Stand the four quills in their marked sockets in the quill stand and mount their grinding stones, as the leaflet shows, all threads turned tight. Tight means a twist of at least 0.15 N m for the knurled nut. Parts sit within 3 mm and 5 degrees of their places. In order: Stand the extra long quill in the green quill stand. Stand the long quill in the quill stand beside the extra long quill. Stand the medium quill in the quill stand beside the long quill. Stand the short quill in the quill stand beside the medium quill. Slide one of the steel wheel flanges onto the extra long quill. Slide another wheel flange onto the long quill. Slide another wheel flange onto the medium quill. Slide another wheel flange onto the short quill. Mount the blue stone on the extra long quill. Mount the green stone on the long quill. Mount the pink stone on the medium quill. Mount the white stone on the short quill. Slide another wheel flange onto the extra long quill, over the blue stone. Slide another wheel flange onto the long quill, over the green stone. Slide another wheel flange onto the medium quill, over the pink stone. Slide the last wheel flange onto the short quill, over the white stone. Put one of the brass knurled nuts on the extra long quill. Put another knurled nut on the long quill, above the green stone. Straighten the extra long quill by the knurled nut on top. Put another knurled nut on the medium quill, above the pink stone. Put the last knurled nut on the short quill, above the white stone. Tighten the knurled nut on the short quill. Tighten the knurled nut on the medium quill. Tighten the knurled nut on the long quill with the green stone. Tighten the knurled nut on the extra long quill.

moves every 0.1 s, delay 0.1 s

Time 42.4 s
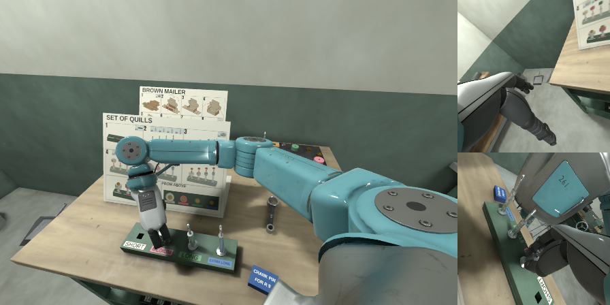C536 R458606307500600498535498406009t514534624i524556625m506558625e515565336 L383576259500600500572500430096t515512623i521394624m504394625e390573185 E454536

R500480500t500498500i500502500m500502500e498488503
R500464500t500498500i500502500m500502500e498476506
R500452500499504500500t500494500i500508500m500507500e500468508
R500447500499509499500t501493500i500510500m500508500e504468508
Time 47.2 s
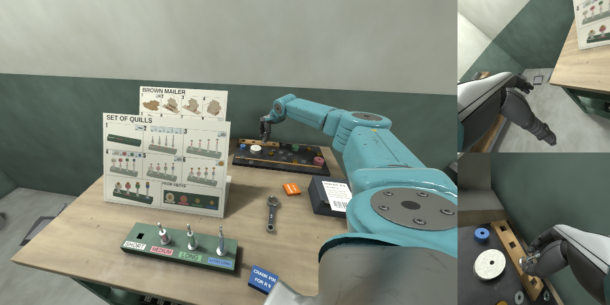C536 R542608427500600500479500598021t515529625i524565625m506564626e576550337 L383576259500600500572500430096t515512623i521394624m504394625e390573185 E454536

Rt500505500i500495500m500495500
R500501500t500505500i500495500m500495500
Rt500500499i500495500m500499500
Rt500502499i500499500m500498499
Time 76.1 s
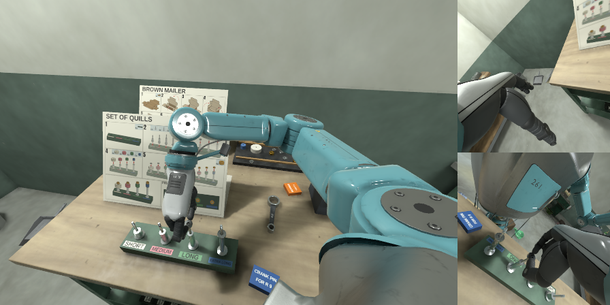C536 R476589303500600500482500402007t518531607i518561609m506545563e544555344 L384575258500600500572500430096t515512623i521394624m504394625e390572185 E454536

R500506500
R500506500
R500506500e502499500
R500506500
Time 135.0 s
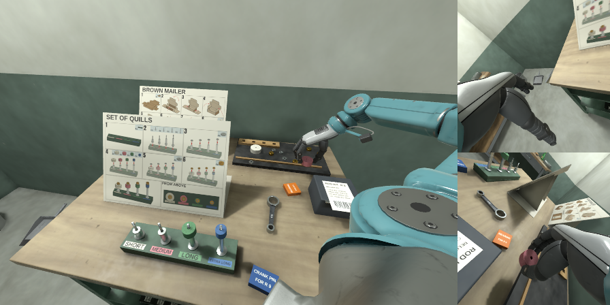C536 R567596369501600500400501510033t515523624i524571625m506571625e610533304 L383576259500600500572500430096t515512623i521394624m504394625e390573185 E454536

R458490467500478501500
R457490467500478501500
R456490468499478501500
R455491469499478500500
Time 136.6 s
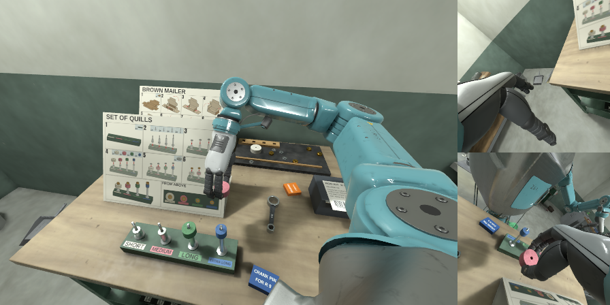C536 R490579321500600500466500406033t515523624i524571625m506571625e563546342 L383576259500600500572500430096t515512623i521394624m504394625e390572185 E454536

R452490477500478500500
R452491478500478500500e430498504
R453495478500478500500e433496497
R457500480500479501500e437498491
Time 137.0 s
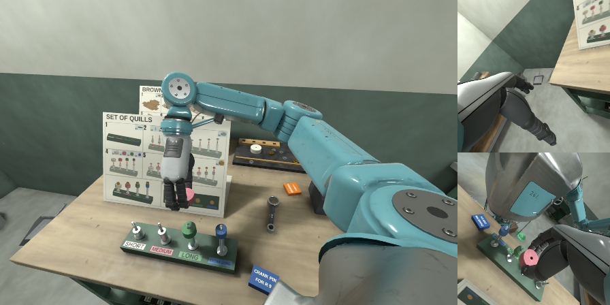C536 R470575312501600500498500400033t515523624i524571625m506571625e533546344 L383576259500600500572500430096t515512623i521394624m504394625e390572185 E454536

R465511483500479501500e447503488
R474520488500479501500
R485525493500482501500
R495524497500487500500
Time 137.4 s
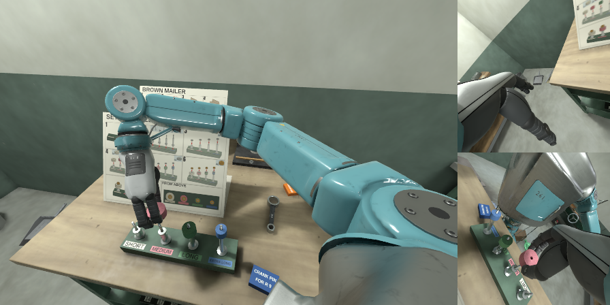C536 R459581306500600499525499403033t515523624i524571625m506571625e517548340 L383576259500600500572500430096t515512623i521394624m504394625e390572185 E454536

R500515500
hold
R500500500501500501500
hold
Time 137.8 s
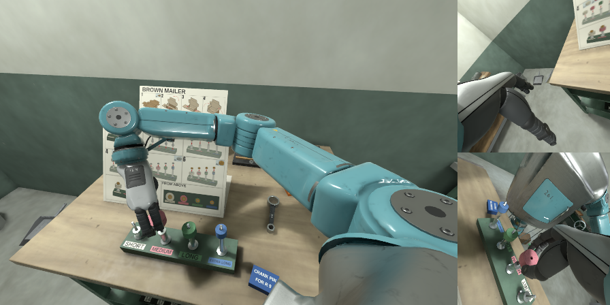C536 R458587306500600500533500406033t515523624i524571625m506571625e514551338 L383576259500600500572500430096t515512623i521394624m504394625e390572185 E454536

R500499500500500500500
hold
R500500500
hold
R500501501499500499500
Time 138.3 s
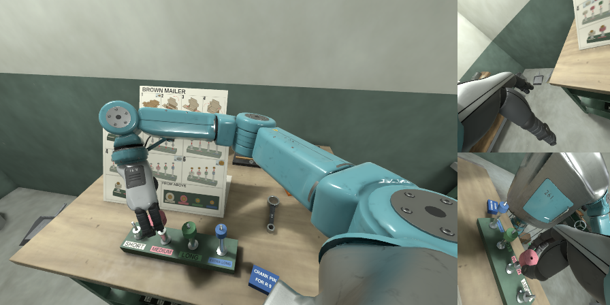C536 R458586306500600500533500406033t515523624i524571625m506571625e514551338 L383576259500600500572500430096t515512623i521394624m504394625e390572185 E454536

R499501502498500498500
R499502501
R500502500
R500503500
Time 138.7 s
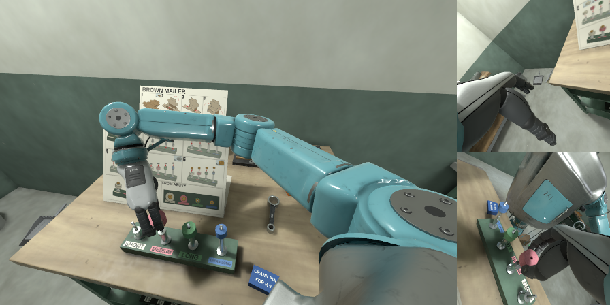C536 R458587306502600498533498406033t515523624i524571625m506571625e513552338 L383576259500600500572500430096t515512623i521394624m504394625e390572185 E454536

R500505500
R500506500
R500506500
R500505500t500515497i499492498
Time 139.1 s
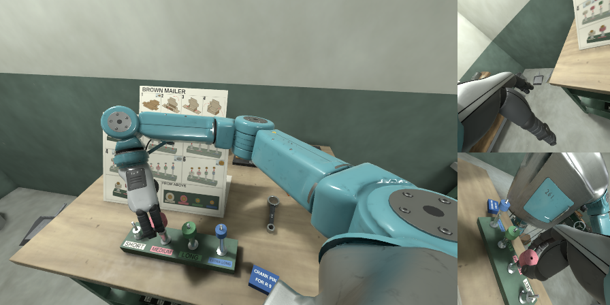C536 R458590307502600498533498406033t515523624i524571625m506571625e513553338 L383576259500600500572500430096t515512623i521394624m504394625e390572185 E454536

R500505500
R500506500
R500506500
R500506500
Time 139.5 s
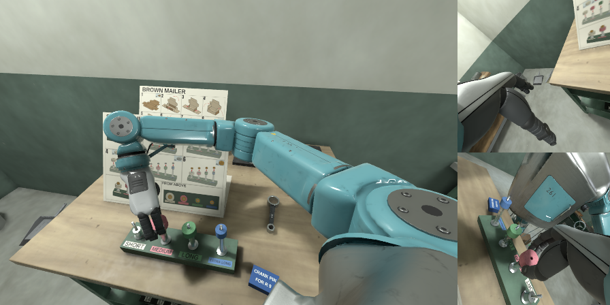C536 R458592306502600498533498406033t515523624i524570625m506571625e513554338 L383576259500600500572500430096t515512623i521394624m504394625e390572185 E454536

R500506500
R500506500
R500505500
R500505500
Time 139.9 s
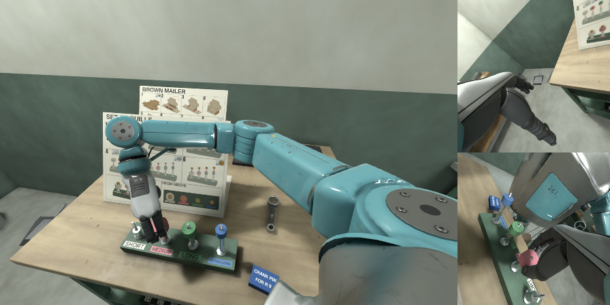C536 R458594306502600498533498406033t515523624i524570625m506571625e514555338 L383576259500600500572500430096t515512623i521394624m504394625e390572185 E454536

R500506500
R500505500
hold
hold
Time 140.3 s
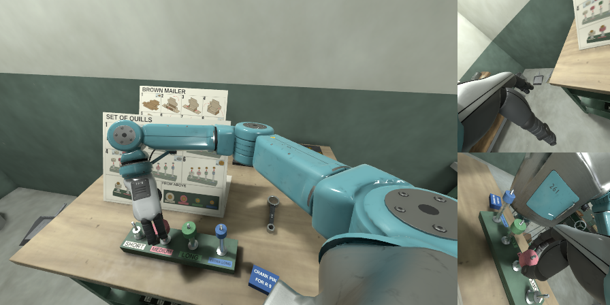C536 R458596306502600498533498406033t515523624i524570625m506570625e514556338 L383576259500600500572500430096t515512623i521394624m504394625e390572185 E454536

R500499500t501513497i500495499m500493498
R500498500t500505499i500498499m500497499
R500496500t500499500i500501500m500501500
R500493500t500499500m500501500
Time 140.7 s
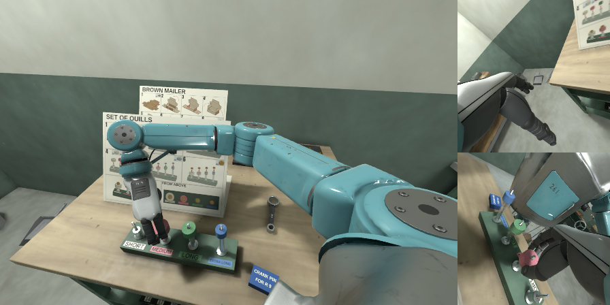C536 R458596306502600498533498406035t514521624i524571625m506571625e514556338 L383576259500600500572500430096t515512623i521394624m504394625e390572185 E454536

R500480500500502500500t500498500i500502500m500502500e501487502
R500464500500506500500t500498500i500502500m500502500e503480504
R501452502500516500500t500495500i500505500m500505500e510477507
R502447504500526500500t500490500i500511500m500510500e519476510
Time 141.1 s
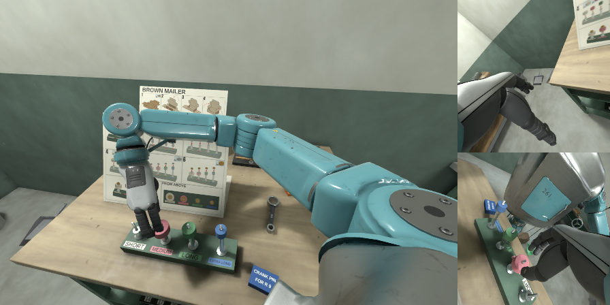C536 R458582307502600498522498403041t514519624i524574625m506574626e516549340 L383576259500600500572500430096t515512623i521394624m504394625e390573185 E454536

R504445511500532500500t501490500i500511500m500510500e525475510
R508447518500532500500e530475509
R511452527499532500500e533477508
R513458534499531500500t500499500e534480506
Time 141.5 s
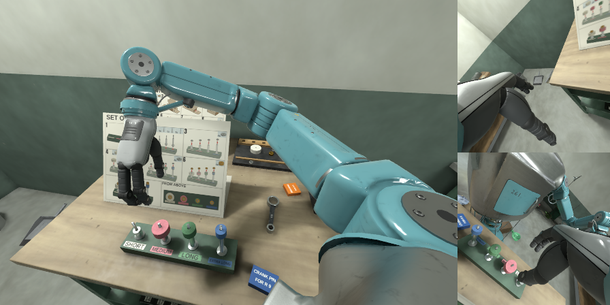C536 R461560314501600498476498403060t515509624i524584625m506584626e528539344 L383576259500600500572500430096t515512623i521394624m504394625e390573185 E454536

R515464540500531500500m500501500
R518469544501530500500
R519474547500529500500
R519478549500528500500
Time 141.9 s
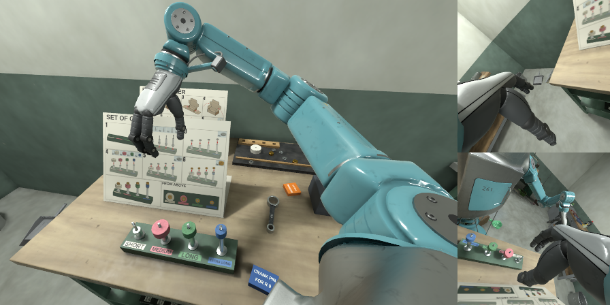C536 R467547330500600498440498420061t515509624i524585625m506585625e538534345 L383576259500600500572500430096t515512623i521394624m504394625e390573185 E454536

R521483550501527500500
R523487550501526500500e524492498
R525492550500525500500e524493497
R527496549501524499500
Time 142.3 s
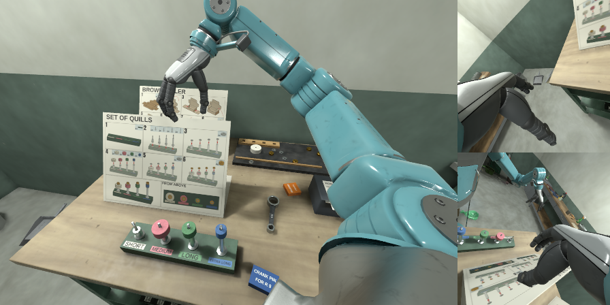C536 R478540354499600498412498453061t515509624i524585625m506585625e552529344 L383576259500600500572500430096t515512623i521394624m504394625e390572185 E454536

R530500548501523499500
R531505546501522500500
R533511545501521500500
R534515543501519499500
